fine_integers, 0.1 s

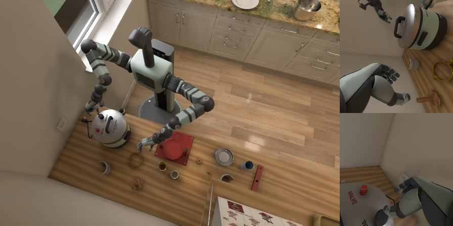R 510 -164 292, 32 25 -91, 63 -78 0, 26, tips 12 12 105, 12 66 105, 6 36 62, -8 34 55. L 547 249 284, 53 6 -85, -36 92 -16, 44, tips 13 -10 104, 18 -67 105, 3 -67 105, -10 -68 102. Base. Camera 709 510 1527, -33 -18 -93, -47 88 0
51028,-16443,29236,-27807,-9797,-5873,2614,1222,1235,10455,1233,6573,10517,562,3644,6175,-837,3368,5542,54720,24937,28419,-5353,25236,-773,4411,1272,-1050,10442,1809,-6714,10479,343,-6729,10489,-1039,-6761,10210,0,0,0

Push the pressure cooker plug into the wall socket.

50999,-16446,29240,-27807,-9797,-5875,3142,1222,735,10555,1433,7273,10617,462,3744,7175,-835,3368,5552,54689,24941,28418,-5351,25231,-762,4395,1290,-1078,10441,1806,-6720,10476,346,-6739,10487,-1036,-6780,10212,-5,6,-1
